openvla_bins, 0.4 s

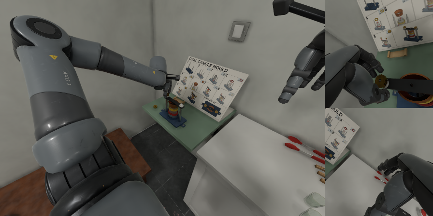R 304 -46 290, 0 78 63, 77 -40 49, 96, tips 17 -13 122, 29 106 124, 6 107 125, -18 107 121. L 25 -85 724, 0 78 63, -27 60 -75, 37, tips 17 -20 124, 26 -74 125, 6 -74 124, -13 -40 66. Camera 541, 0 -78 -63

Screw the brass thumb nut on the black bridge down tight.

128 128 128 128 128 128 255 128 128 128 128 128 128 128 128 128 128 128 128 130 128 128 128 128 128 65 128 122 128 127 134 128 128 133 128 128 128 128
